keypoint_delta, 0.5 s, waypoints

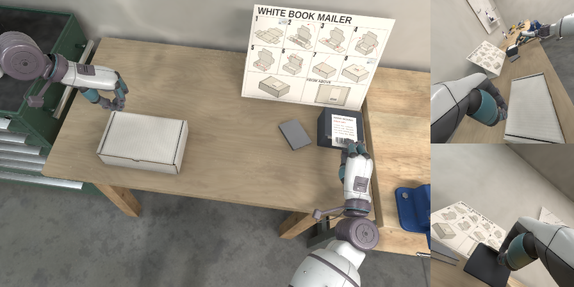R 412 754 385, 17 44 88, 9 -90 43, 0, tips 21 51 153, 24 73 155, 9 54 83. L -273 666 468, 6 100 3, -94 7 -34, 0, tips 21 -52 153, 30 -68 154, 6 -64 154. Base. Camera 1698, 2 89 46, 100 -2 0

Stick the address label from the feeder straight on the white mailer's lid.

R499475499500501499500501499t500501500i500496499m500500500 L500499500t500497499i500502499m500500500 B500500500
